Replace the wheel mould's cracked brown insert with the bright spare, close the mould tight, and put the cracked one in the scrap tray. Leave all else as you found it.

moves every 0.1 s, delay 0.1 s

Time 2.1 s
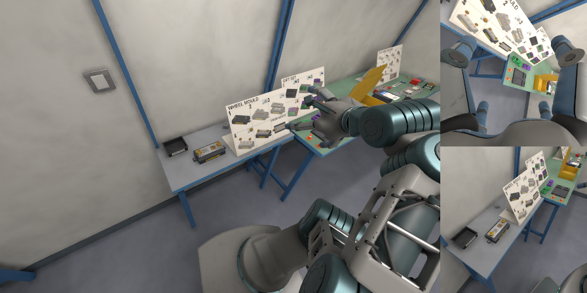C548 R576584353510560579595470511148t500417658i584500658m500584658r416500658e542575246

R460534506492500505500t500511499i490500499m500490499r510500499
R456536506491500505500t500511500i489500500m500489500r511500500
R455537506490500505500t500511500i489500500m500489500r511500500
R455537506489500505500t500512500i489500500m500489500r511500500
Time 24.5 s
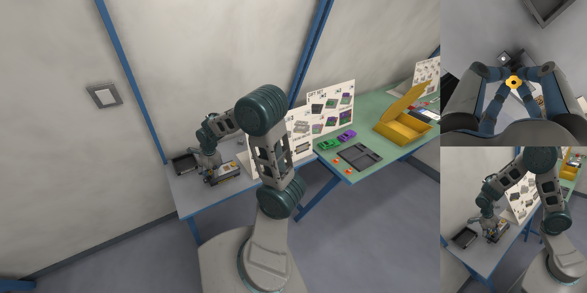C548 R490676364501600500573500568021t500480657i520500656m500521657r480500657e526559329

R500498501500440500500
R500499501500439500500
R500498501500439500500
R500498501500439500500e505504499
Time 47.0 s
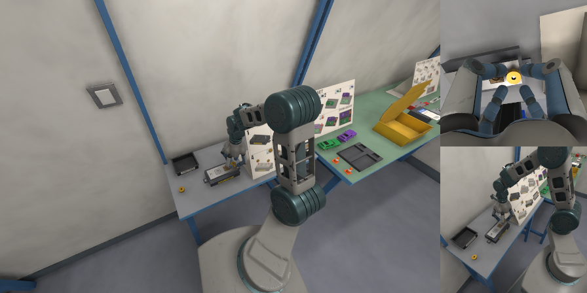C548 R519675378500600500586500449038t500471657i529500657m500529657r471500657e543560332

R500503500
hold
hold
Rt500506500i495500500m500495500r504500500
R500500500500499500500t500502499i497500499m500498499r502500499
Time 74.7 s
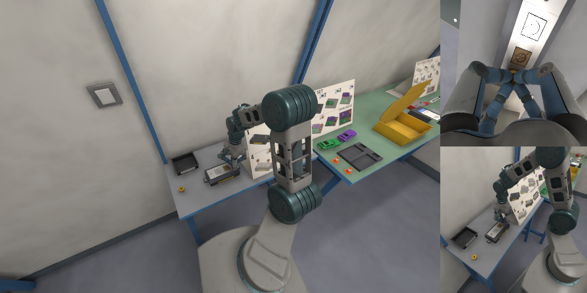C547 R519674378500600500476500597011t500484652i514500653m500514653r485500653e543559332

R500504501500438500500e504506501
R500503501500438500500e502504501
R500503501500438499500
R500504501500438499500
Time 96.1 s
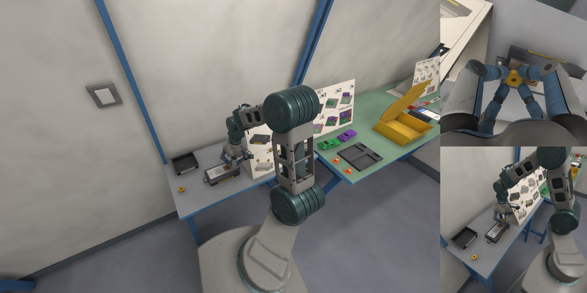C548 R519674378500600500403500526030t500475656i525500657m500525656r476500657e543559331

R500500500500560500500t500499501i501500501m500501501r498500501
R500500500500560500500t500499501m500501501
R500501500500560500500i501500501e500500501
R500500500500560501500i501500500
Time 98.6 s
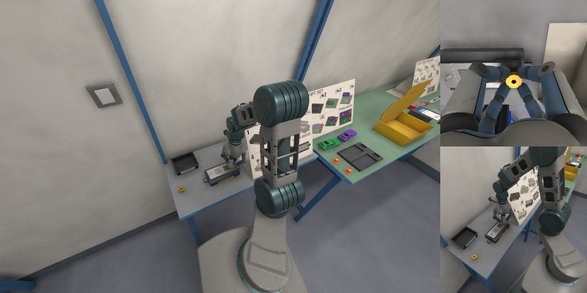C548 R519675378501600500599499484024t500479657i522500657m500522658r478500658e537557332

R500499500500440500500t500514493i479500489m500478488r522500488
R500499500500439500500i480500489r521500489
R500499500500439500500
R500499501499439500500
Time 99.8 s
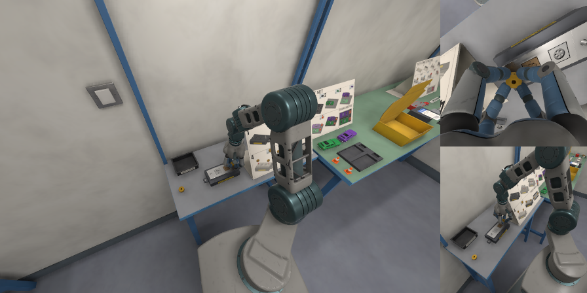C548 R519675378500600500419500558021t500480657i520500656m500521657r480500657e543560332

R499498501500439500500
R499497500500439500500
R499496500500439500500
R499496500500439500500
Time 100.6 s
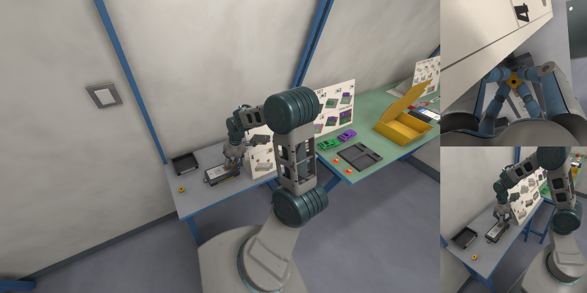C548 R519675378500600500439500420022t500480657i520500656m500521657r480500657e544560331

hold
R500500500500500500500
hold
hold
hold
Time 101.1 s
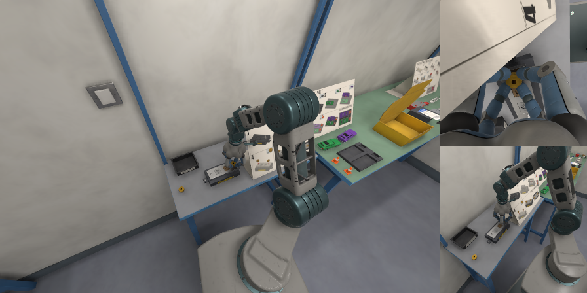C548 R519675378500600500440500420021t500480657i520500656m500521657r480500657e544561332

R500500500
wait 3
Rt500512495i481500490r520500490
R500498500500501500500t500506498i491500496m500490496r510500496
R499496500500504500500t500499500i501500500m500501500r499500500
R499496500500511500500t500498500i502500500m500502500r498500500
R499497500500520500500t500496500i504500500m500504500r496500500
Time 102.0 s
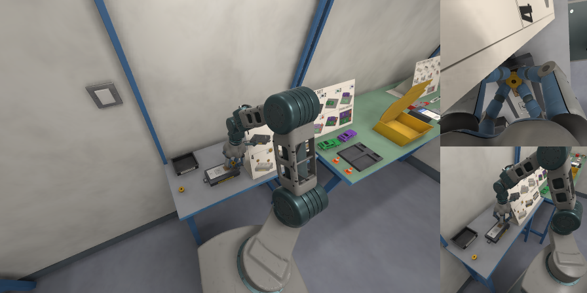C548 R519674378500600500434500425025t500478657i523500657m500522657r478500657e544560331

R500499500500536500500t500497499
R500501500500551500500
R500501500500558500500t500499500r498500500
R500500499500560500500t500499501i501500500m500501500
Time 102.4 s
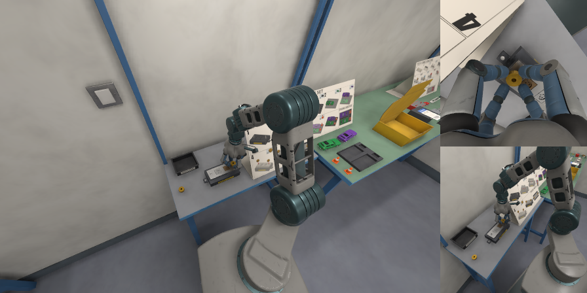C548 R519674378500600500402500482031t500475656i525500657m500525657r475500657e543559331

R501500500500561500500t500498501m500501500
R500500500500560500500i501500500m500501500r499500500
R500501500500560500500
R500500500500560500500
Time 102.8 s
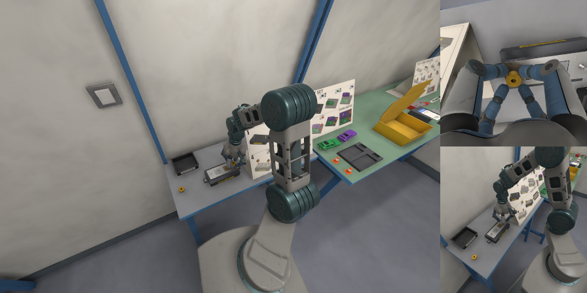C548 R519675378500600500424500565034t500473658i526500657m500526657r474500657e541558332

R500500500500560500500e499500501
R500500500500560500500
R501501500500560500500
R499501500500560501500
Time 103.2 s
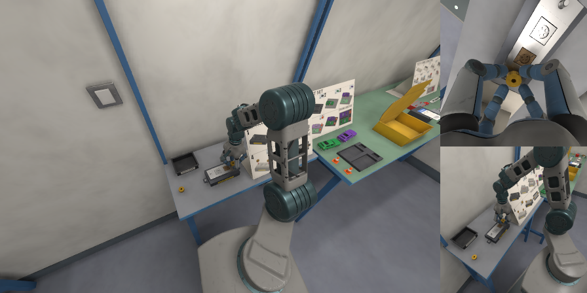C548 R519675378501600500502500600034t500473658i526500657m500526657r474500657e540558332

R499500500500560500500
R501500500500560500500
R500500500501560500500
R500501500501560500500
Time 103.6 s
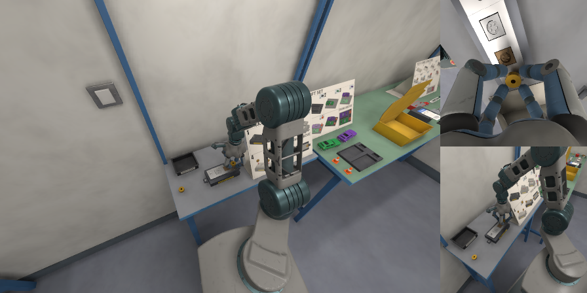C548 R519675378500600500579500562034t500473658i526500657m500526657r474500657e538557332

R500500500500560500500
R500500500500560500500
R500500500500560500500e497499500
R500501499500556500500
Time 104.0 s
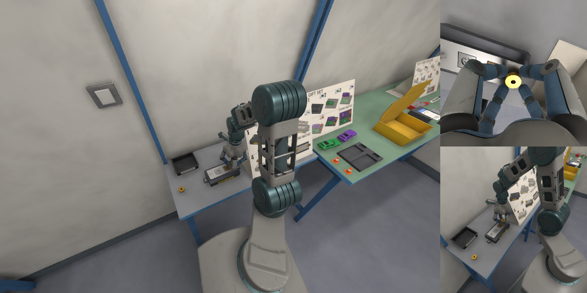C548 R519675378500600500598500478034t500473658i526500657m500526657r474500657e536556333

R500500500500535500500
R499500500500513500500
R500500500
hold
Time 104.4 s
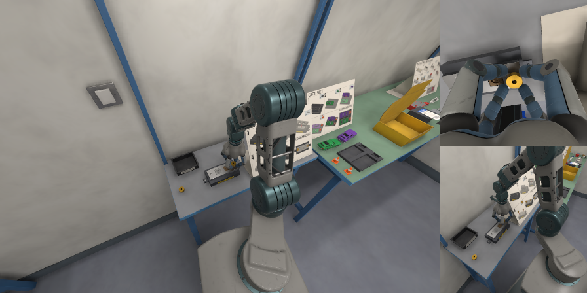C548 R519675378500600500586500449034t500473658i526500657m500526657r474500657e535556333

hold
R500500500501499500500t500505500i496500500m500495500r505500500
R500500500501497500500
R500499500500492500500t500505500m500495500
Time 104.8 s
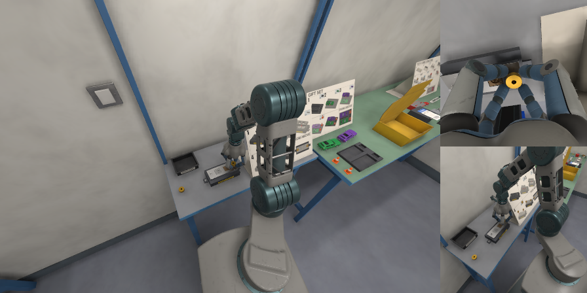C548 R519675378500600501587500450028t500477658i524500657m500524658r477500657e535556332

R500499500500484500500t500504500i496500500m500495500r504500500
R500500500500466500500t500501499i499500500m500498499r502500499
R500500500500449500500t500506497i492500496m500490495r510500495
R500500500500441499500t500511494i484500492m500482490r518500491
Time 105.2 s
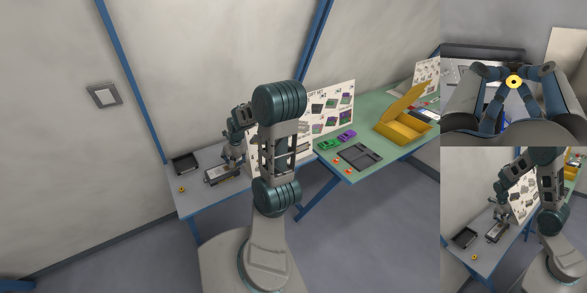C548 R519675378500600500600500495024t500479657i522500657m500522658r479500657e536556332

R500500500500439499500t500514492i479500488m500477487r522500488
R500499501500439500500i480500490
R500499501499439500500t500513494m500479489r520500489
R500499501500439500500i481500490
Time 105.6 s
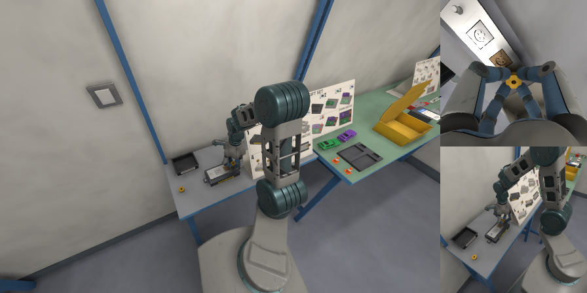C548 R519675378501600500566499575021t500480656i520500656m500520657r480500657e538557333

R500499501500440500500
R500499501500440500500
R500499501500439500500e507504499
R500499501500439500500
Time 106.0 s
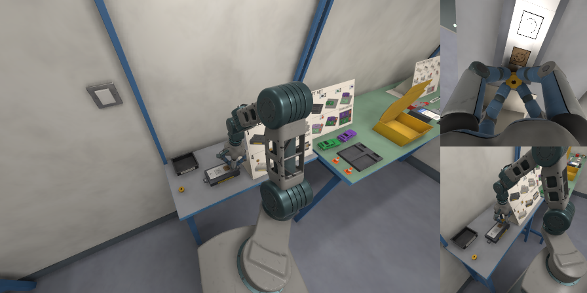C548 R519675378500600500484500599021t500480656i520500656m500520657r480500657e540558332

R500499501500440500500
R500499501500440499500
R500499500500439500500
R500499500500439500500
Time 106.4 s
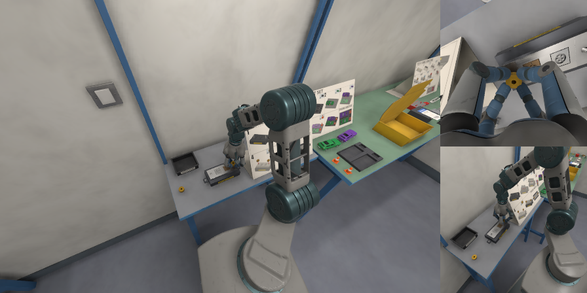C548 R519675378500600500413500549021t500480656i520500656m500520657r480500657e542559332

R500498500500439500500
R499497500500440499500
R499497500500440499500
R500496500500439500500
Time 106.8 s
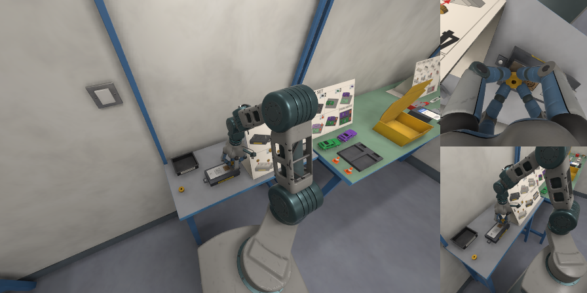C548 R519675378501600500407501464021t500480656i520500656m500520657r480500657e543559331

R500496500500443500500
R500496500500464500500
hold
R500496500501498500500
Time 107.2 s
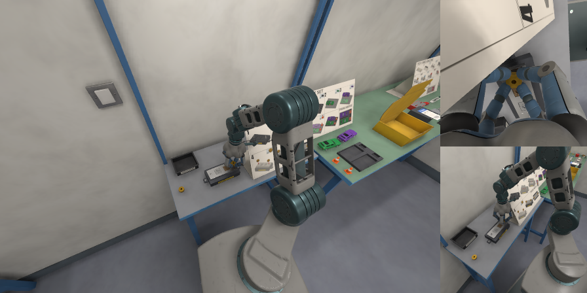C548 R519675378500600500439500421021t500480656i520500656m500521657r480500657e543560331

hold
hold
R500500500500500500500
hold
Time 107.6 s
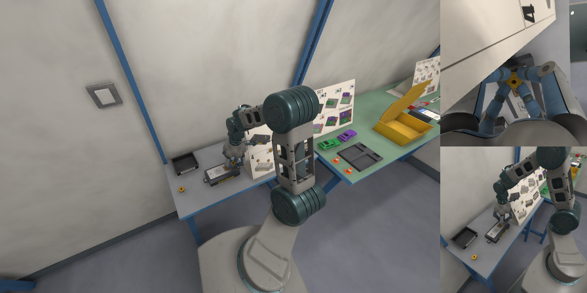C548 R519675378500600501440501420021t500480656i520500656m500521657r480500656e543560331

hold
hold
R500500500
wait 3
R500498500500501500500t500509496i486500493m500485492r514500493
R500496500500503500500t500503499i496500498m500495498r504500498
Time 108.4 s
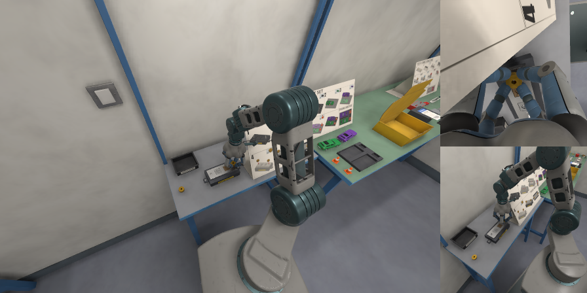C548 R519675378500600500439501421021t500480656i520500656m500521657r480500657e543560331

R500496500500510500500t500499500i501500500m500501500r499500500
R500497500500520500500t500497500i503500500m500503500r497500500
R500498500500537500500t500497500i503500500m500503500r497500500
R500499500500551500500
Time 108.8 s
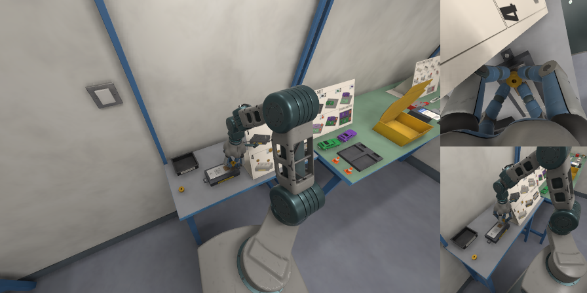C548 R519674378500600500418501443027t500477657i524500657m500524657r477500657e543559331

R500500500500558500500
R500501499500560500500t500498500i501500500m500501500r498500500
R500501499500561500500t500498500i501500500m500502500
R500500500500560500500t500498500i502500500r498500500
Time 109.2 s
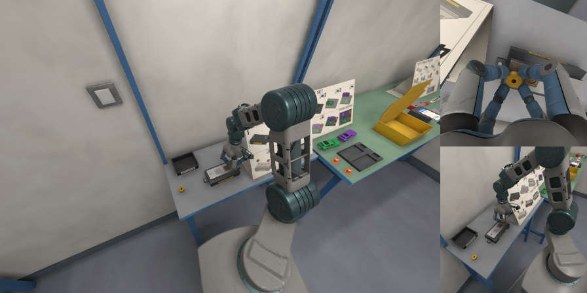C548 R519674378501600500404501526031t500475657i525500657m500525657r475500657e541558332

R500500500500560501500i502500501
R500501500500560500500
R500501500500560500500t500499501
R499500500500560500500e498499500
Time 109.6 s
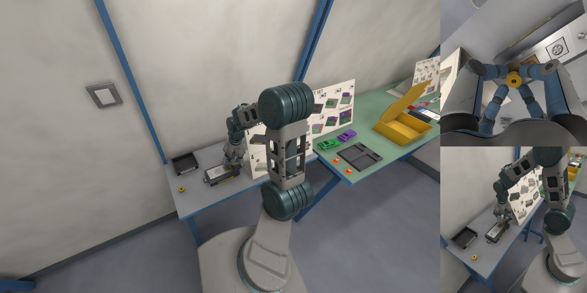C548 R519675378500600500459500591034t500474657i527500658m500527657r474500657e539557332

R500500500500560500500
R501500500500560500500
R500500500501560500500
R500500500501560500500
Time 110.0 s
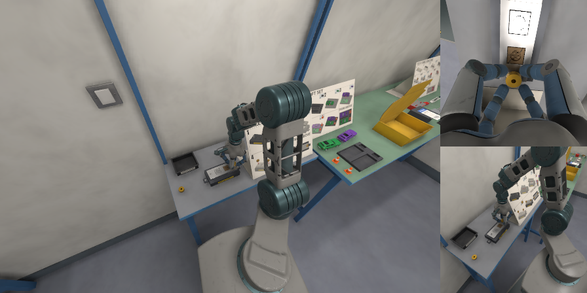C548 R519675378501600500545500589034t500473658i527500658m500527657r474500657e538557332

R500500500500560500500
R500501500500560501500
R500501500500560500500
R500500500500560500500e496499500
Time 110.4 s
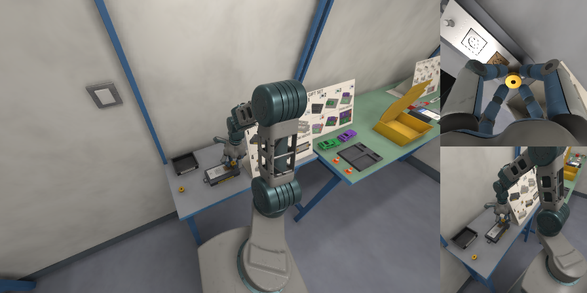C548 R519675378500600500598500522034t500473658i527500658m500527657r474500657e535556332

R500500500501560500500
R501500500501556500500
R500500500500535500500
R499500500500513500500
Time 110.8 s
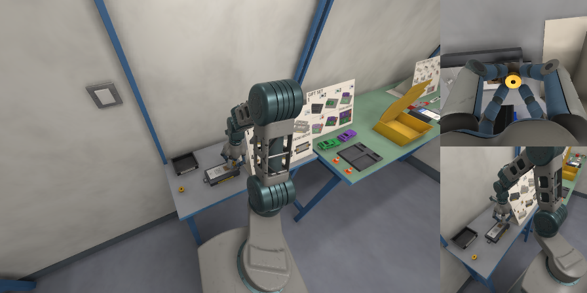C548 R519675378500600500587500450034t500473658i527500658m500527657r474500657e533555332

hold
hold
hold
R500500500500499500500t500506500i495500500m500495500r504500501
R501500500500497500500
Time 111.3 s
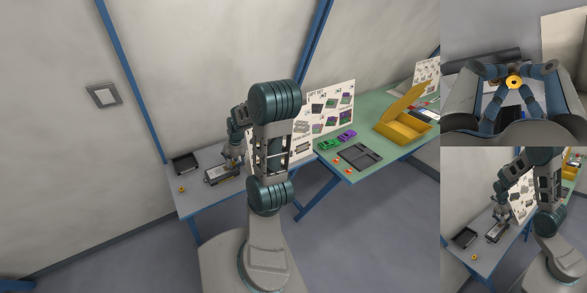C548 R519675378500600501586500449033t500474658i526500658m500526657r474500657e533555332

R501500500500492500500t500506499i495500500m500495500r504500500
R500500500499484500500t500502500
R500500500499466500500t500506497i492500496m500492496r509500496
R500500500500449500500t500512494i484500492m500484492r517500492
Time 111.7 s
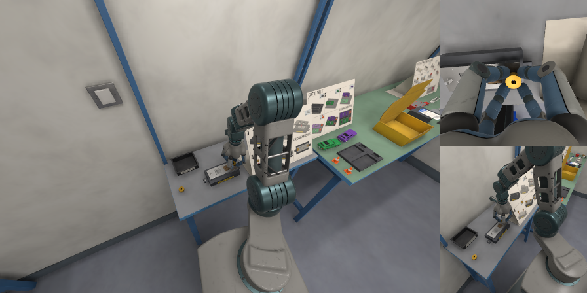C548 R519675378500600500597500474025t500479658i522500658m500522658r478500657e534556332

R500500500500441500500t500515492i478500488m500478488r522500488
R500500500500439500500i480500489
R500499500500439500500r520500489
R501499500500439500500
